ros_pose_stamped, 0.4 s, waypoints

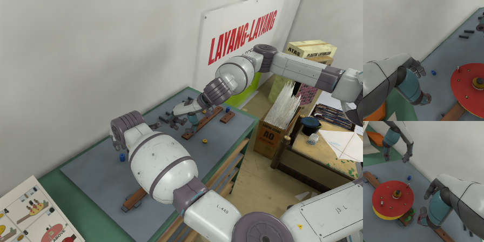R 752 101 1021, 1 1 -100, 100 3 1, 14, tips 24 34 133, 26 83 135, 8 54 93. L 901 308 1007, -2 0 -100, -86 50 1, 63, tips 22 -17 153, 33 -98 155, 9 -103 155. Base. Camera 499 808 1677, 27 -73 -63, -92 -39 7
right_pose: {position: {x: 0.7516, y: 0.1014, z: 1.0213}, orientation: {x: -0.695, y: -0.719, z: -0.004, w: 0.000}}
right_gripper: {position: 0.0141}
right_thumb: {thumb_x: 0.0240, thumb_y: 0.0339, thumb_z: 0.1328}
right_index: {index_x: 0.0256, index_y: 0.0829, index_z: 0.1353}
right_middle: {middle_x: 0.0085, middle_y: 0.0540, middle_z: 0.0931}
left_pose: {position: {x: 0.9012, y: 0.3079, z: 1.0068}, orientation: {x: 0.499, y: -0.867, z: -0.004, w: 0.008}}
left_gripper: {position: 0.0629}
left_thumb: {thumb_x: 0.0215, thumb_y: -0.0172, thumb_z: 0.1533}
left_index: {index_x: 0.0333, index_y: -0.0984, index_z: 0.1547}
left_middle: {middle_x: 0.0087, middle_y: -0.1027, middle_z: 0.1546}
base: {forward: 0.0000, left: 0.0000, turn_left: 0.000}

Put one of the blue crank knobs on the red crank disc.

right_pose: {position: {x: 0.7234, y: 0.0134, z: 1.0171}, orientation: {x: -0.718, y: -0.696, z: 0.000, w: 0.000}}
right_thumb: {thumb_x: 0.0241, thumb_y: 0.0338, thumb_z: 0.1328}
right_index: {index_x: 0.0254, index_y: 0.0828, index_z: 0.1352}
right_middle: {middle_x: 0.0085, middle_y: 0.0540, middle_z: 0.0932}
left_pose: {position: {x: 0.9379, y: 0.2721, z: 1.0050}, orientation: {x: 0.485, y: -0.875, z: -0.003, w: 0.003}}
left_gripper: {position: 0.0369}
left_thumb: {thumb_x: 0.0215, thumb_y: -0.0309, thumb_z: 0.1533}
left_index: {index_x: 0.0333, index_y: -0.0864, index_z: 0.1547}
left_middle: {middle_x: 0.0087, middle_y: -0.0857, middle_z: 0.1546}
base: {forward: 0.0002, left: 0.0000, turn_left: 0.000}
